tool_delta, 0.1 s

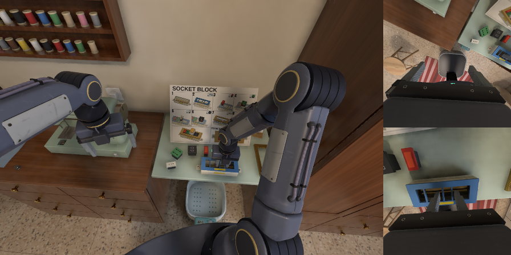R 144 708 385, 0 100 0, 100 0 -8, 35. L -239 453 303, 0 100 0, 96 0 28, 110. Base. Camera 1547, 0 76 65, 100 -1 0

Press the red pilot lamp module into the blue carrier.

R501500495500500500505 L500500500500500500500 B500500500
